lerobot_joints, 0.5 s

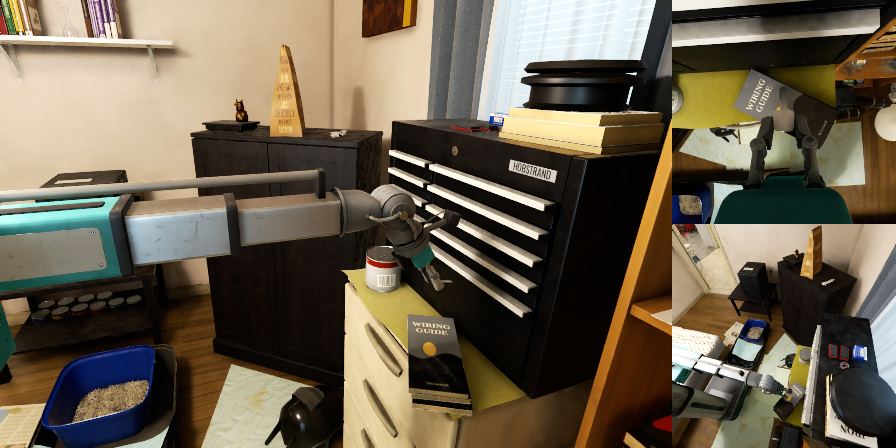R joints 91 127 146 1 -58 -1, 32 -857 209, 0 -53 -85, -100 1 0, 22. Torso joints 725. Camera -549 -442 583, 88 -32 -35, -34 -94 0
{"j1.pos": 91.3, "j2.pos": 127.4, "j3.pos": 146.1, "j4.pos": 0.6, "j5.pos": -57.9, "j6.pos": -1.2, "grip.pos": 31, "t1.pos": 724.8}

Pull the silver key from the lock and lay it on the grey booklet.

{"j1.pos": 91.4, "j2.pos": 125.9, "j3.pos": 144.6, "j4.pos": 0.7, "j5.pos": -56.9, "j6.pos": -1.3, "grip.pos": 18, "t1.pos": 666.8}
